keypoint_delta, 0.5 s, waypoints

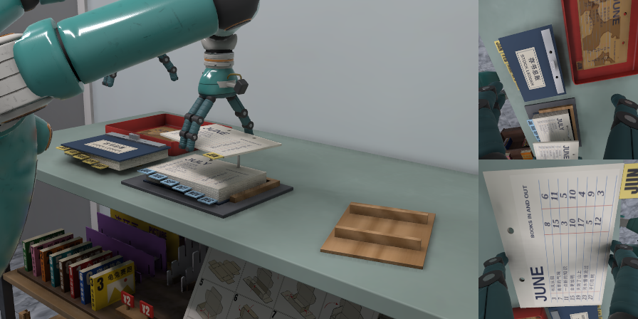R -38 294 1171, 0 100 -1, -75 -1 -66, 126, tips 0 -83 141, 12 82 142, -12 82 142. L -233 214 1423, -1 100 0, 82 0 58, 126, tips 0 88 137, 12 -87 138, -12 -88 138. Base. Camera 406, 0 28 96, 100 -1 0

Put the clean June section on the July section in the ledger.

R471507521485500515515501486t500507503i500495502m500496502 L500500500t500499500i500500500m500500500 B500500500
